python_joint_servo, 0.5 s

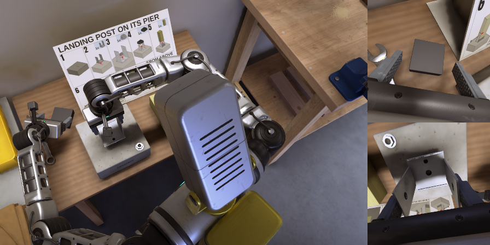R joints 91 7 -84 82 -91 97 -91, 442 31 936, 0 -1 -100, 25 97 0, 77. L joints 54 29 -48 67 -105 56 -33, 636 132 829, 44 -55 -71, -78 -62 0, 89. Torso joints 354. Base. Camera -3 219 1914, 26 -35 -90, -69 -72 7
right.servo_j([1.580, 0.121, -1.460, 1.431, -1.584, 1.688, -1.582])
right.gripper.move(0.077)
left.servo_j([0.945, 0.498, -0.841, 1.161, -1.827, 0.984, -0.575])
left.gripper.move(0.089)
torso.move(0.354)
base.move(0.000, 0.000, 0.000)

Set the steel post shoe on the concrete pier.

right.servo_j([1.559, 0.134, -1.469, 1.442, -1.600, 1.670, -1.583])
right.gripper.move(0.066)
left.servo_j([0.945, 0.498, -0.840, 1.161, -1.826, 0.983, -0.577])
